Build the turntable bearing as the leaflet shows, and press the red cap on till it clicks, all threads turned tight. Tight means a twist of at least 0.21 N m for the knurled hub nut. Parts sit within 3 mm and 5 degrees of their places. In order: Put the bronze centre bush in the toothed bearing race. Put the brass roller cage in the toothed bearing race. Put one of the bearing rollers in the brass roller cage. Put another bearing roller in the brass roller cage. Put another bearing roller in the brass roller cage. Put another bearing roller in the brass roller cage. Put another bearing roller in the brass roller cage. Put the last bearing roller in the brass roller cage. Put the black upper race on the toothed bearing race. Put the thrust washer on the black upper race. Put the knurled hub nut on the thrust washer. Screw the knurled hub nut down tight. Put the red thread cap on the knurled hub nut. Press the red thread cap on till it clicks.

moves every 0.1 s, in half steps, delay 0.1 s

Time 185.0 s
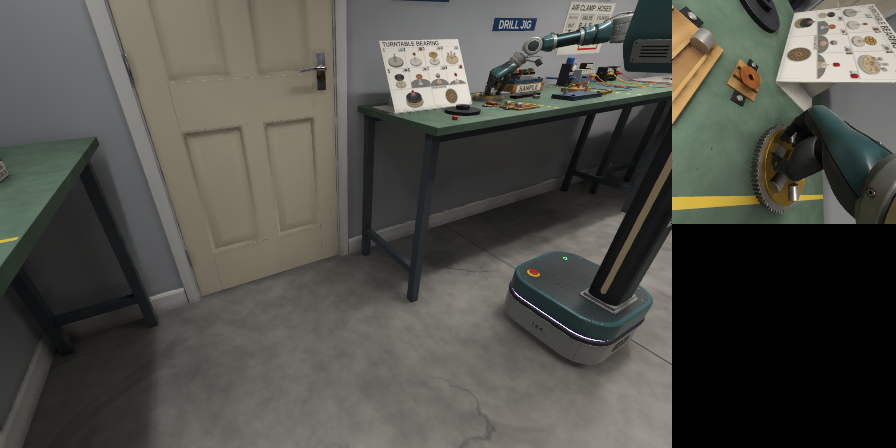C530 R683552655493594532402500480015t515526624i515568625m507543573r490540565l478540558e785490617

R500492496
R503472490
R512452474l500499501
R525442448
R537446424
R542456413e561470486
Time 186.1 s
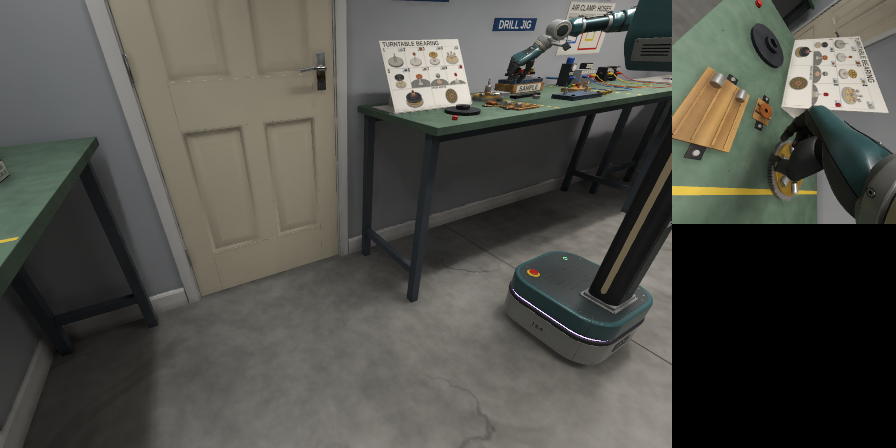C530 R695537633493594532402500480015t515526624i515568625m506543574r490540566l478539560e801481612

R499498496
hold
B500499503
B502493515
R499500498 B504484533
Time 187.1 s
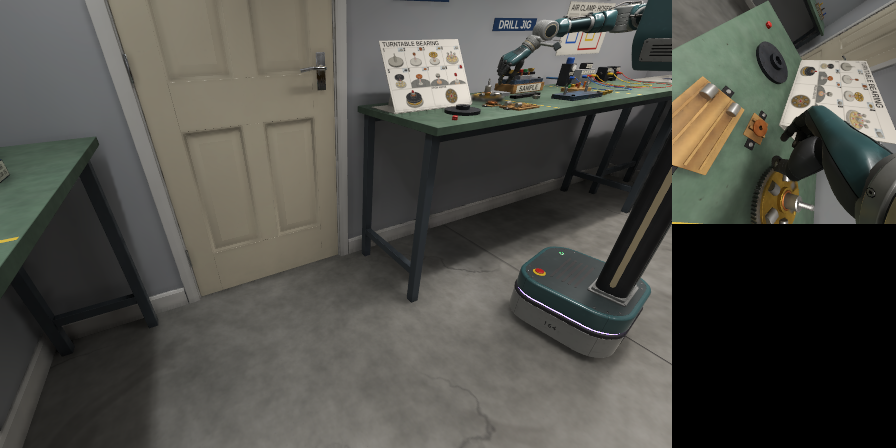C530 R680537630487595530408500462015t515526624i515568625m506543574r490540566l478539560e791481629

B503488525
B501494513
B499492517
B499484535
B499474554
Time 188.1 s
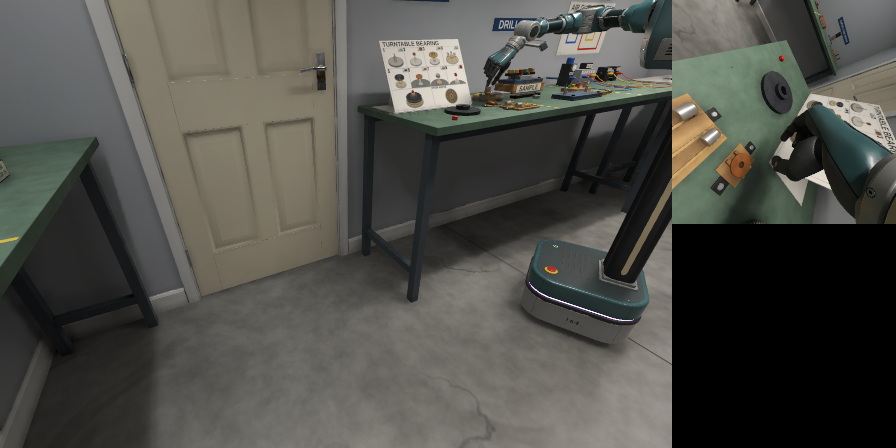C530 R663537620479595525423500436015t515526624i515568625m506543574r490540566l478539560e767481652

B499495512
B497491521
B494482542
B492473558
B492469564
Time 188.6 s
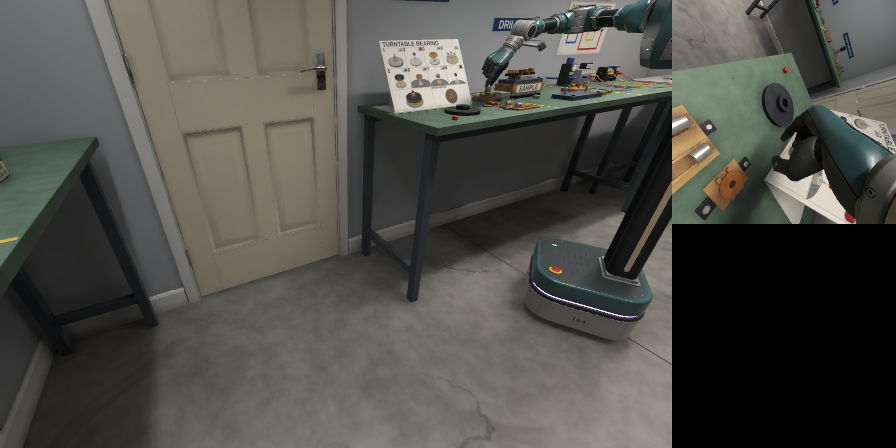C530 R658537612477594523430500429015t515526624i515568625m506543574r490540566l478539560e760481655

B492470562
B493476552
B495484536
B498493516
hold
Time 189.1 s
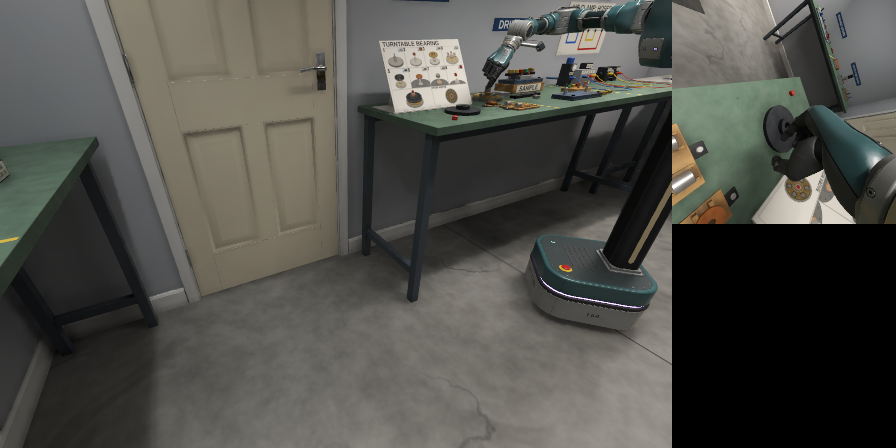C530 R654537601473594518444500417015t515526624i515568625m506543574r490540566l478539560e744481661

hold
hold
hold
hold
hold
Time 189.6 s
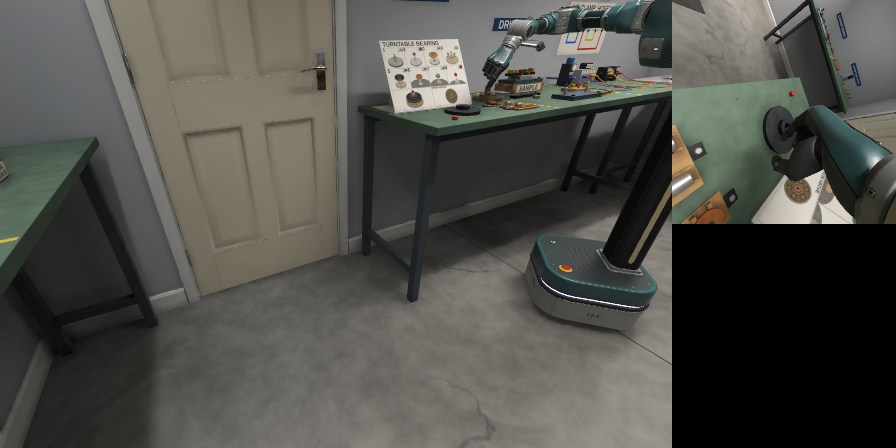C530 R654537601473594518444500417015t515526624i515568625m506543574r490540566l478539560e744481661

hold
R503484497500506500500
R506470500499512498500
R511472500497522499500
R513486501497532497500t500498501i500501500
R515498501496538495500
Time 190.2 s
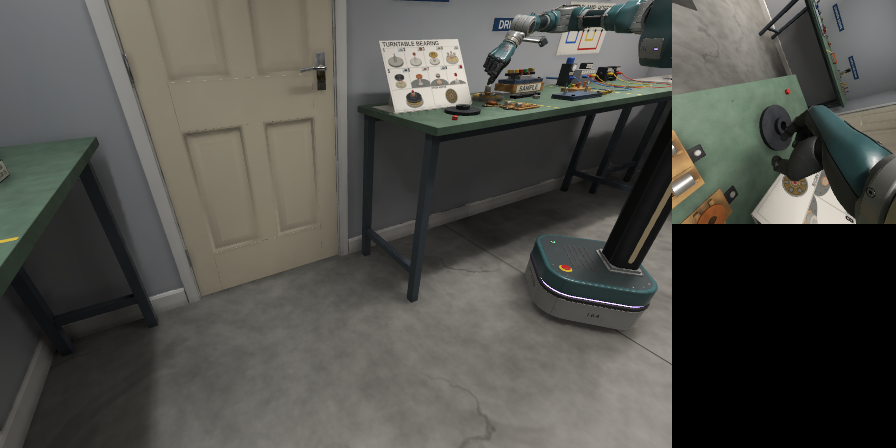C530 R655533601475595520437499422015t515526624i515568625m506543574r490540566l478539560e745479662

R515502501496538495500
R516506503497538497500
R516508503495538498500
R516508503495538498500e500500500
R518508502495538498500
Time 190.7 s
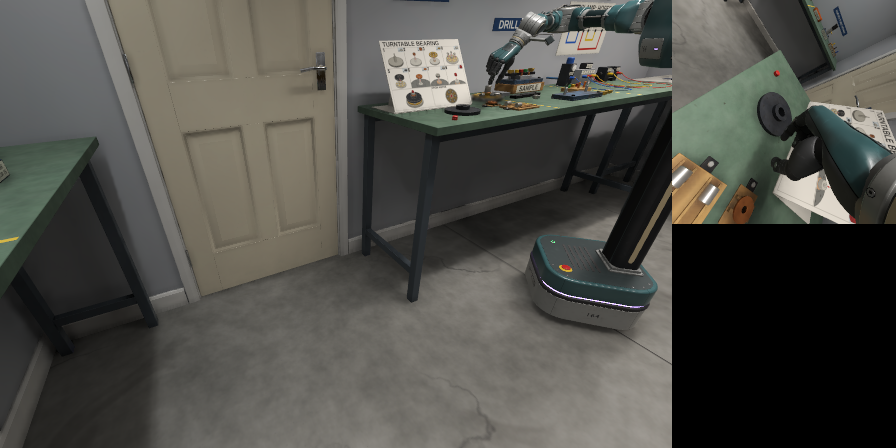C530 R659534602485596522415499447017t515524625i515569625m506543574r490540566l478539560e746480662

R516506503495538498500
R518508502494538496500
R516508503495538498500
R516508503495538498500
R517508504494538500500
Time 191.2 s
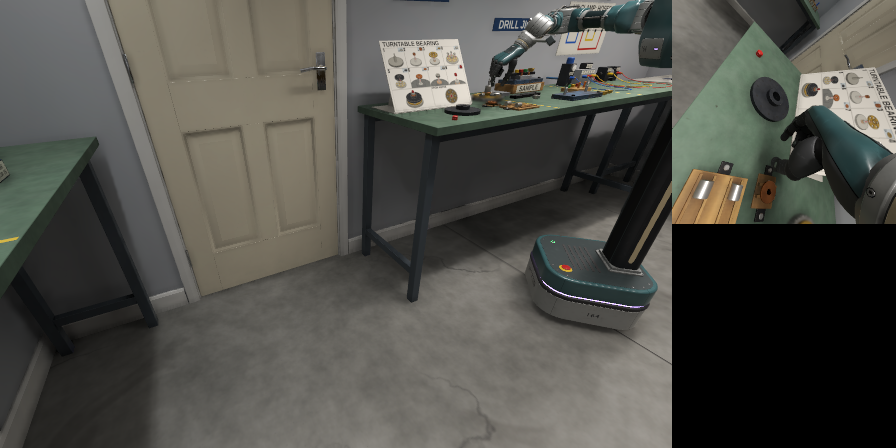C530 R664536604495598520402500478017t515524625i515569625m506543574r490540566l478539560e745481662

R519508504494538500500
R519508504496538500500e492502497
R516506503496538500500e487500494
R516506503494538500500
R519508504494538500500
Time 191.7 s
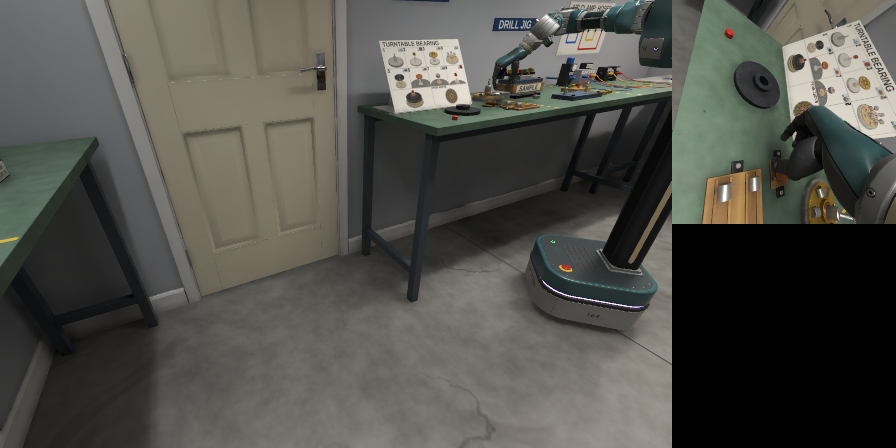C530 R668538605502599516401500512017t515524625i515569625m506543574r490540566l478539560e743482661

R519508504494540502500
R519508504494538502500
R519508504496538501500
R519508504496538501500
R518508502495538504500e489508493
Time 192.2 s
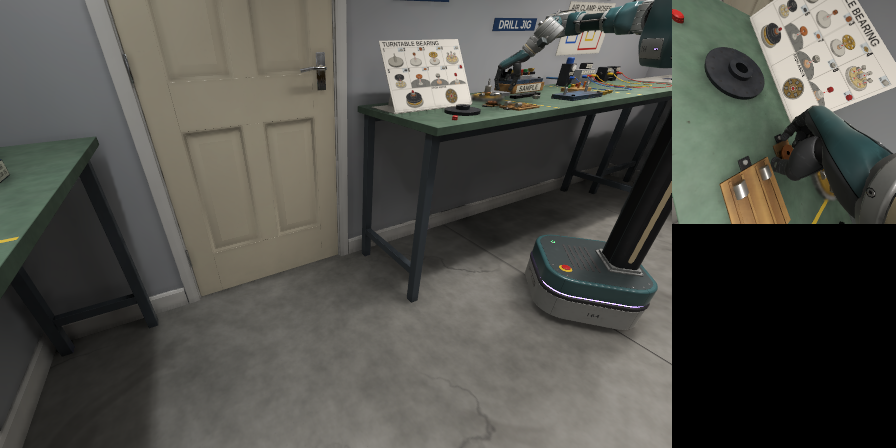C530 R672541607504599509411500545017t515524625i515569625m506543574r490540566l478539560e740485659

R516508503495538504500e489506493
R519508504495538504500e492508495
R519508504497538503500e489510493
R519508504497538503500
R519508504497538503500
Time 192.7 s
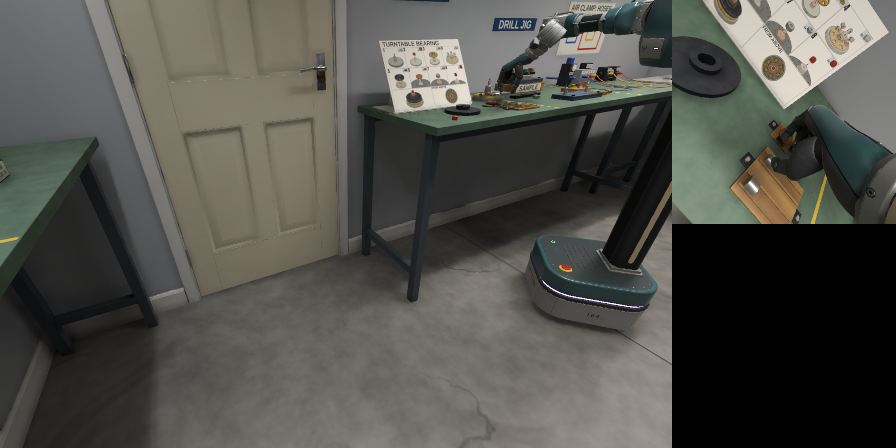C530 R677543608503600503431500572017t515524625i515569625m506543574r490540566l478539560e737487658

R517508504498534505500
R516512503498530505500e494502496
R511520500499520503500e492488497
R506524498498512501500
R503518497
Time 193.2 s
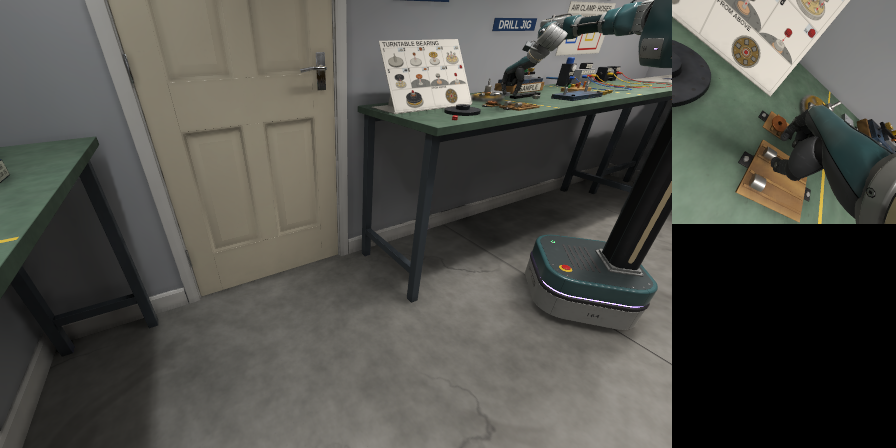C530 R680546609500600500453500588017t515524625i515569625m506543574r490540566l478539560e735488656

hold
hold
hold
R501500497
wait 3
R501502497
R501506497
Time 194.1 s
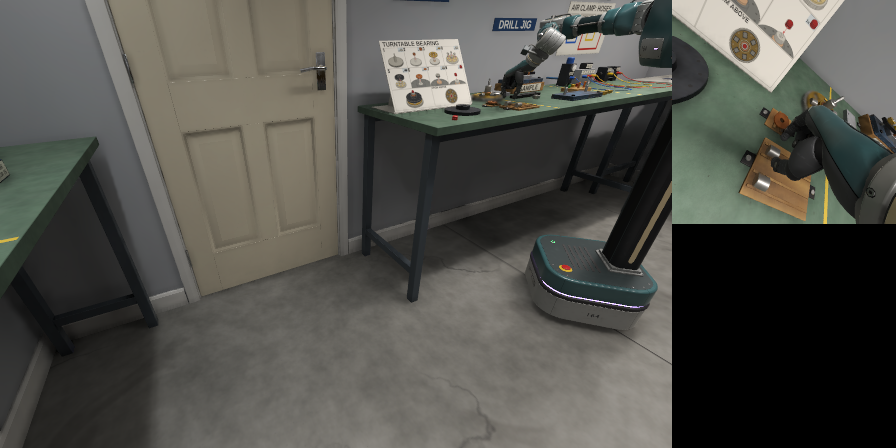C530 R680549609500600500455500589017t515524625i515569625m506543574r490540566l478539560e735489656

R504510499502500499500
R504510499
R501510497
R499510498
R501512497
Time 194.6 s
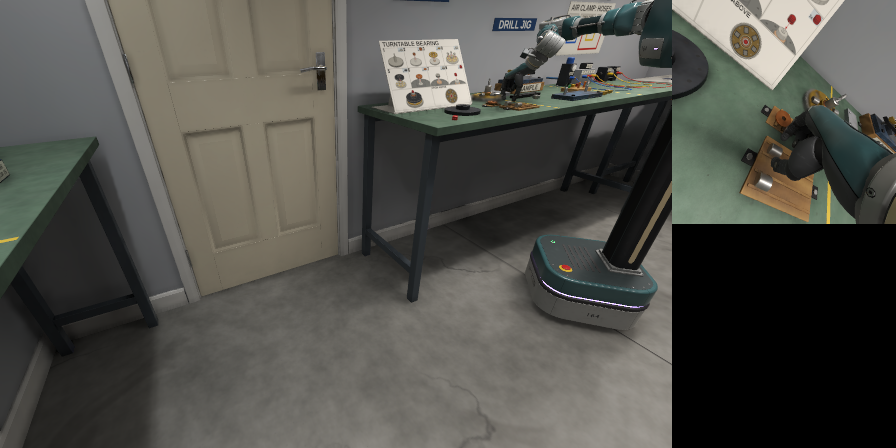C530 R681551609500600500455500589017t515524625i515569625m506543574r490540566l478539560e735490656

R501512497
R501512497
R501510497
R501510497
R501510497
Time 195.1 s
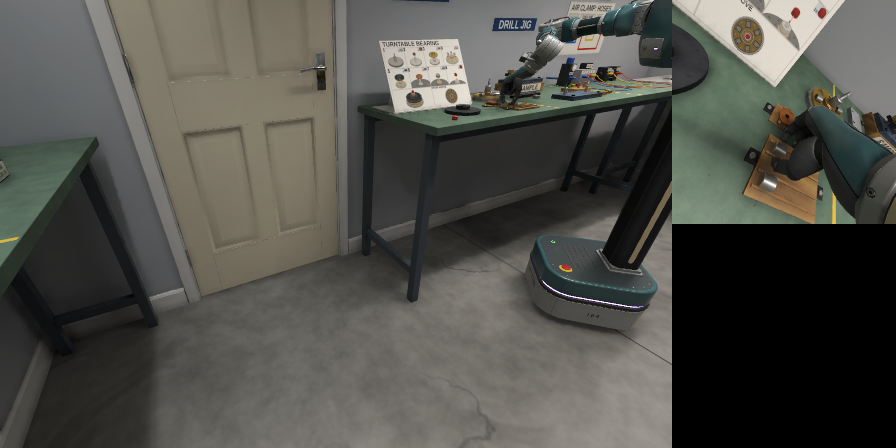C530 R681554609500600500455500589017t515524625i515569625m506543574r490540566l478539560e735492656

R501512497
R501512497
R501498497
Rt501500500
hold
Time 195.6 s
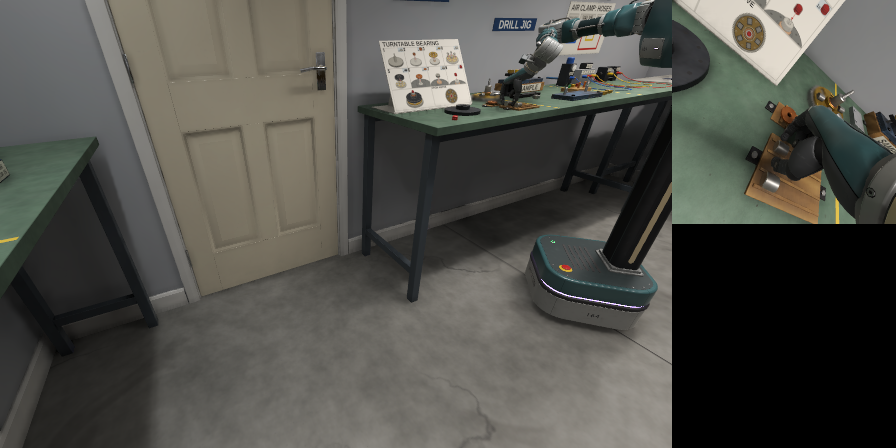C530 R680556609500600500455500589017t515524625i515569625m506543574r490540566l478539560e735493656

hold
hold
hold
R502498499501500502500
R502496499t500504500i500497500
Rt500506500i500495500
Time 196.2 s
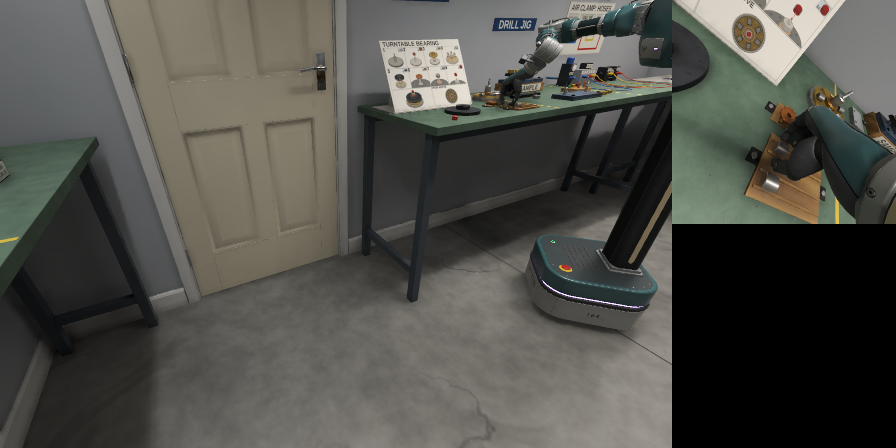C530 R680556609500600500455500589017t515524625i515569625m506543574r490540566l478539560e735493656

R501496497t500506500i500495500
R501498497t500505500i500494500
Rt500501500i500498500
Rt501505498i501495498r500500499l500500499
Rt501511496i502490496m500500497r500500497l501500497
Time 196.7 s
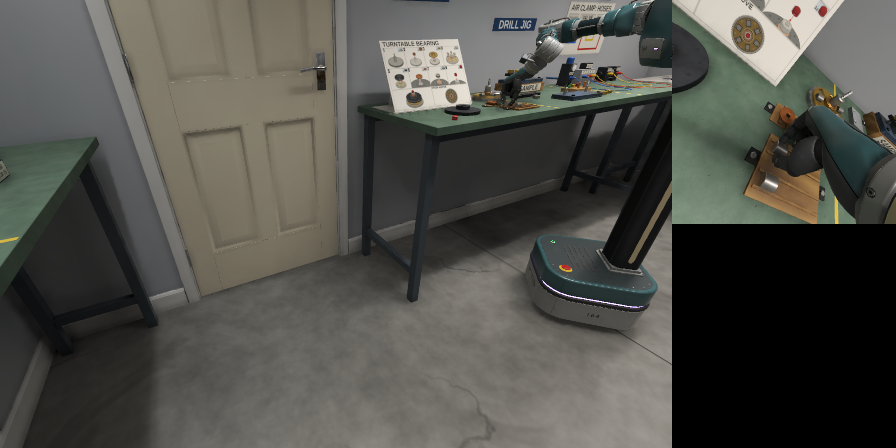C530 R681555609500600500455500589008t515530625i515563626m506543574r490540566l478539560e735493656

Rt501515495i502486495
Rm500500497r500500497l501501497
Rm500500497r500500497l501501497
Rm500500497r500500497
Rm500500497r500500497l500500498
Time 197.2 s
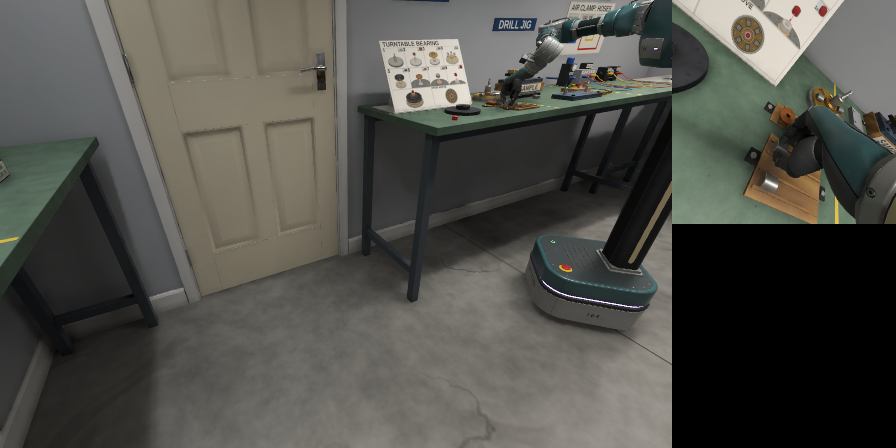C530 R681555609500600500455500589006t515532624i515561624m506543570r490540562l479540555e735493656

hold
R501494497m500500497r500501497l500500498
R502474499
R500450506500496500500
R500436528500484500500m500501498r499501498l500501499
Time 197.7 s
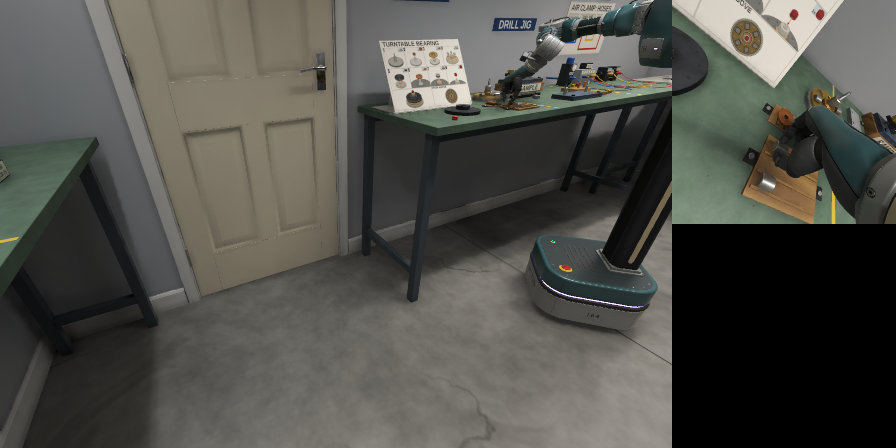C530 R681552609500600500455500589006t515532624i515561624m507544565r491541558l479540552e735492656

R499434549500472500500
R501446566500464500500
R501462570500462500500t502514496m500501499r500502499l500501499e603470540
R500476573500460500500
R497480572500460500500
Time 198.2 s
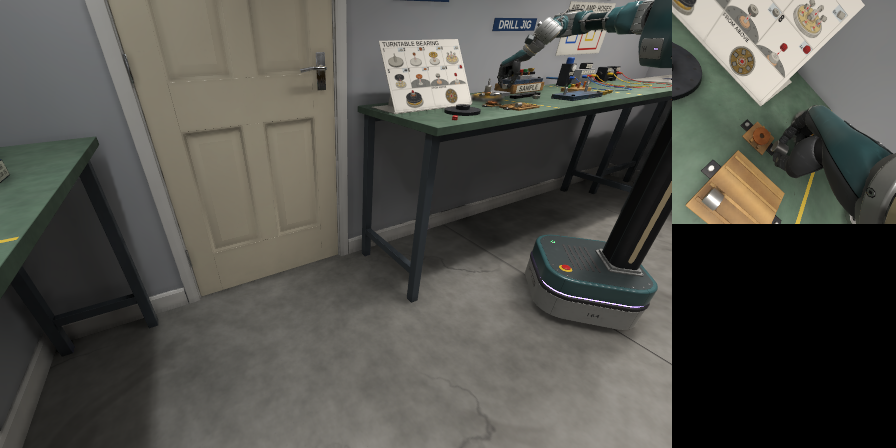C530 R680539624500600500433500574006t515532624i515562624m507545563r490543556l478541551e753484664

R498480574501460502500
R500480573501460502500
R502482572500460500500
R499482571500460500500
R499482571500460500500
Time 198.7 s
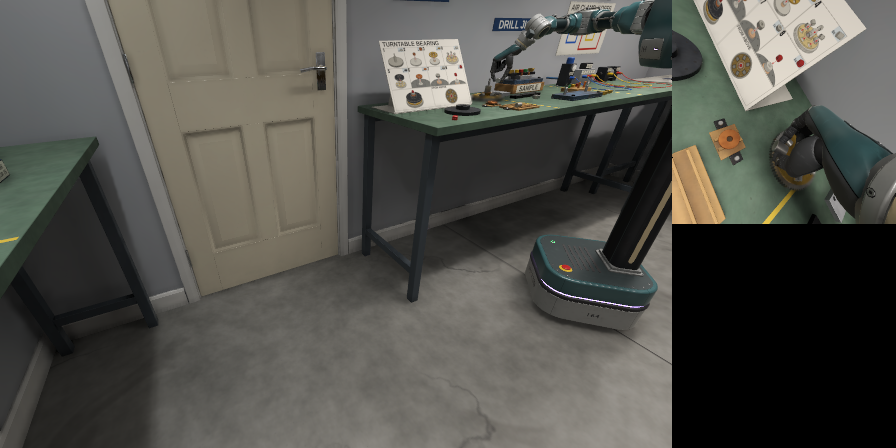C530 R680535643500600499411500546006t515532624i515562625m507545563r490543556l478542551e776482668

R499482571500458500500
R500482573502458499500
R500480573503460501500
R499482571501460502500
R499490571501460502500
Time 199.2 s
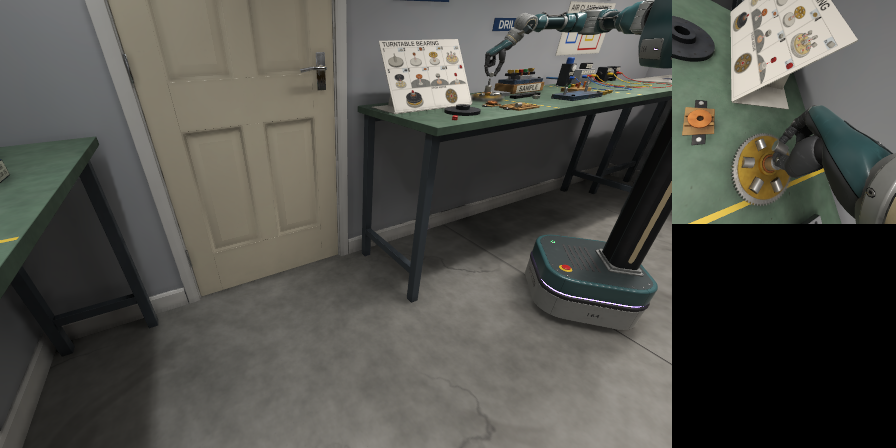C530 R679530662500600500401500512006t515532624i515562625m507545563r490543556l478542551e785482668

R499514571500460500500e487498501
R501540564502462499500e478502504
R501568547502472499500e477510502
R501582525503482501500e479516501
R501572508
